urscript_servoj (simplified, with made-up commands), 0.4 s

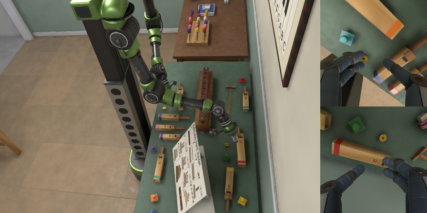R joints 6 6 77 -29 -53 -108, 573 -294 152, 20 16 -97, -48 88 4, 34, tips 0 -26 145, 12 25 147, -12 25 147. L joints -80 -30 99 -35 -36 -128, 161 17 96, 4 -2 -100, 64 -77 4, 34, tips 0 26 146, 12 -25 147, -12 -25 147. Torso joints 838. Base. Camera 492 -1175 1481, -21 62 -76, 98 15 -14
right: servoj([0.1103, 0.1105, 1.3362, -0.5102, -0.9221, -1.8829])
right: rq_move(187)
right: set_thumb([0.000, -0.026, 0.145])
right: set_index([0.012, 0.025, 0.147])
right: set_middle([-0.012, 0.025, 0.147])
left: servoj([-1.3907, -0.5307, 1.7268, -0.6188, -0.6257, -2.2345])
left: rq_move(187)
left: set_thumb([0.000, 0.026, 0.146])
left: set_index([0.012, -0.025, 0.147])
left: set_middle([-0.012, -0.025, 0.147])
set_torso([0.838])
set_base([0.000, 0.000, 0.0000])

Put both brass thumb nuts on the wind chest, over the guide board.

right: servoj([0.0271, 0.1490, 1.1144, -0.5729, -0.7063, -2.1599])
right: rq_move(186)
left: servoj([-1.5207, -0.5048, 1.6465, -0.6209, -0.5829, -2.2086])
left: rq_move(186)
set_base([0.000, 0.000, -0.0002])
